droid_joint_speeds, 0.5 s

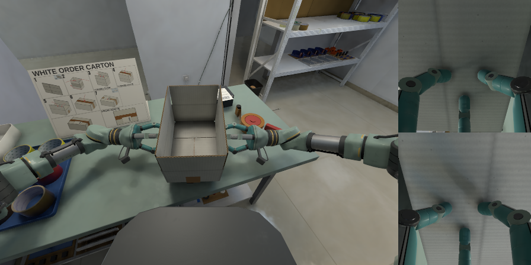R joints 76 49 -109 90 0 60 56, 487 -90 129, 1 100 1, 36 -1 93, 43, tips 0 -29 147, 26 15 147, -26 15 147. L joints 54 52 -72 87 -32 68 78, 489 127 130, 0 -100 0, -36 0 -93, 44, tips 0 30 146, 26 -15 147, -26 -15 147. Torso joints 315. Base. Head 0 46. Camera 106 0 551, 69 0 -72, 0 -100 0

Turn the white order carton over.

[-0.12, -0.08, -0.02, -0.16, -0.03, 0.11, 0.01, 0.66, 0.000, -0.002, 0.000, 0.002, -0.001, -0.002, -0.001, 0.001, -0.002, -0.07, -0.08, -0.05, -0.17, -0.01, 0.11, -0.04, 0.68, 0.000, 0.000, 0.000, 0.000, 0.000, 0.000, 0.000, 0.000, 0.000, 0.000, 0.000, 0.000, 0.000, 0.00, 0.00]
